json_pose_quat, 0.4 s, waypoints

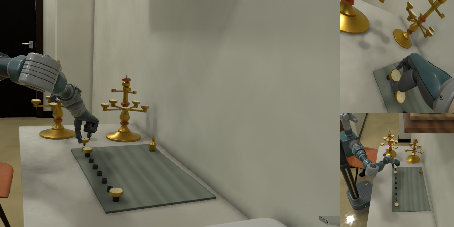R 402 -314 63, 1 0 -100, 99 12 1, 21, tips 15 21 124, 15 70 125, 6 45 63, -10 41 56, -22 41 51. Base. Camera -601 -1403 495, 81 55 -20, 57 -82 7
{"arm": {"position": [0.402, -0.314, 0.063], "rotation": [0.004, 0.662, 0.750, 0.002], "gripper": 0.021, "thumb": [0.015, 0.021, 0.124], "index": [0.015, 0.070, 0.125], "middle": [0.006, 0.045, 0.063], "ring": [-0.010, 0.041, 0.056], "little": [-0.022, 0.041, 0.051]}, "base": [0.000, 0.000, 0.000]}

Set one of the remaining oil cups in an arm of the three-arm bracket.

{"arm": {"position": [0.450, -0.320, 0.132], "rotation": [0.004, 0.674, 0.739, 0.002], "gripper": 0.006, "thumb": [0.016, 0.036, 0.121], "index": [0.017, 0.055, 0.122], "ring": [-0.010, 0.043, 0.055], "little": [-0.021, 0.041, 0.051]}}
